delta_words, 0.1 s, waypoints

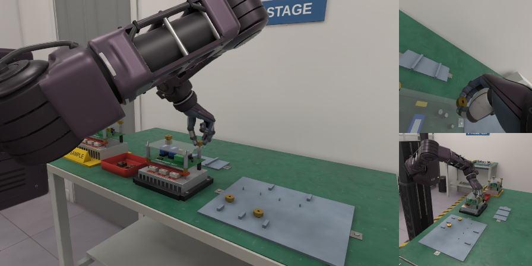R 5 198 703, 0 100 0, 87 0 50, 13, tips 11 26 104, 20 53 105, 6 51 104, -8 34 48, -18 33 44. Base. Camera 324, 1 24 97, 100 -2 0

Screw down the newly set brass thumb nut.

R right 1 cw 35 close 12t503512496i499494498m499496498r500501499l500501499 B500501500
